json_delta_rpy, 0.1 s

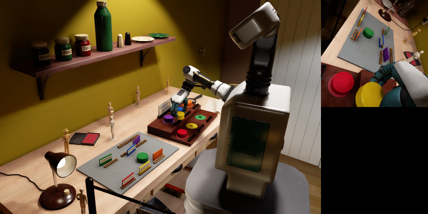R 401 -551 1007, 0 0 -100, 44 90 0, 48, tips 15 15 124, 24 77 125, 6 78 125, -10 42 56, -22 42 51. Base. Camera -52 761 1684, 36 -83 -42, -91 -41 2

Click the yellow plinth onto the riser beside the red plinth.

{"arm": {"grip": 0.34}, "base": {"forward": -8.9, "left": -14.6, "turn_left": -0.1}}
